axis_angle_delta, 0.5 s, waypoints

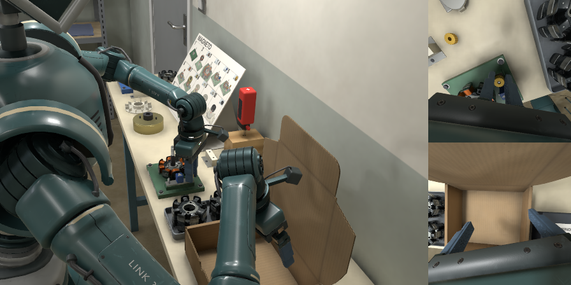R 417 -178 149, 36 10 -93, 26 -97 0, 110. L 390 227 46, 1 0 -100, -63 -78 0, 20. Base. Camera 95 -741 720, 30 82 -49, 94 -33 3

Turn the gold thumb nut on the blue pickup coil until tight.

right position: 0.0 0.0 0.0
left position: 0.1 0.3 0.0; rotation: 0.00 0.00 1.00 44.1; gripper: 2.9
base: 0.0 0.0 0.0
